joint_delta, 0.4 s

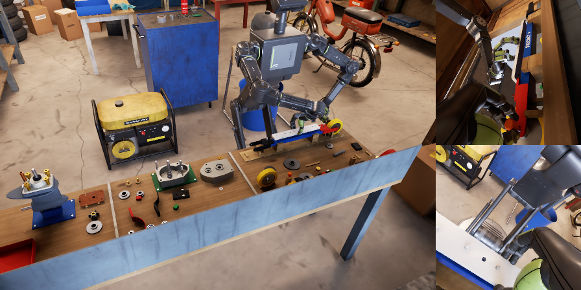R joints 77 14 -92 70 111 -101 -122, 411 -55 101, 0 0 -100, -100 0 0, 37, tips 15 20 124, 24 71 125, 6 71 125, -10 43 56, -22 42 51. L joints 35 59 -112 99 -111 -79 89, 361 210 58, 100 -6 -2, 4 87 -50, 7, tips 15 -35 124, 25 -58 126, 5 -55 124, -11 -43 56, -22 -42 51. Torso joints 441. Base. Camera 1489 -961 1089, -71 29 -64, 37 93 1

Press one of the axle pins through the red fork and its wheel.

R501501500503500501503485t501522494i499490498m499490497r500500500l500500500 L497502499502497497499493t504474488i496515494m500510495r500500500l501501501 B501500500
